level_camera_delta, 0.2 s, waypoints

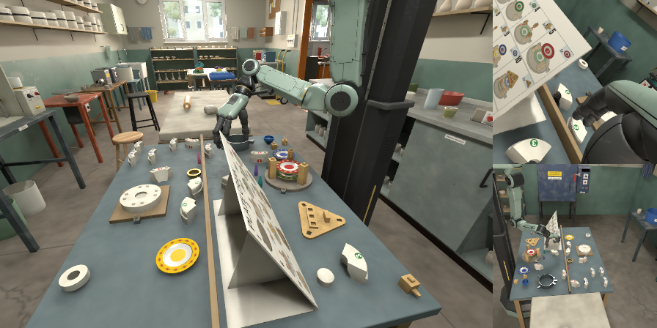R -48 320 773, -1 100 -4, -67 -4 -74, 113, tips 20 -11 148, 31 121 150, 9 122 150, -14 49 80. Base. Camera 501, 0 48 88, 100 1 0

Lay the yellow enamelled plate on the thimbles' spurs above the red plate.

R463495469500481500502t501498499i500505499m500503499r500500500 B500500500
